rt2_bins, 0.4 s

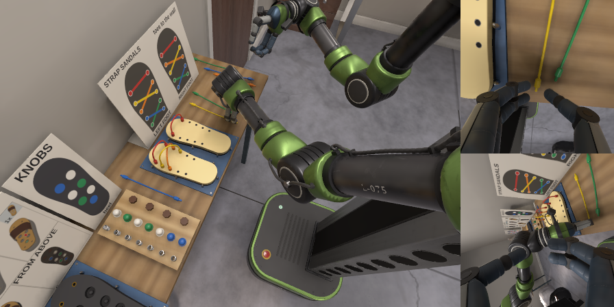R 469 -268 1099, 39 80 -45, -23 -39 -89, 29, tips 0 -24 130, 12 23 130, -12 23 131. L 480 -181 868, 0 0 -100, 0 -100 0, 21, tips 0 19 145, 12 -18 146, -12 -19 147. Base. Camera 303 363 1586, 16 -46 -87, -93 -37 3

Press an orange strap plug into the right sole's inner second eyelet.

0 128 128 128 128 128 128 196 128 128 128 128 128 128 128 128 128 128 128 140 128 128 128 212 128 128 128 128 128 128 128 128 128 128 128 128
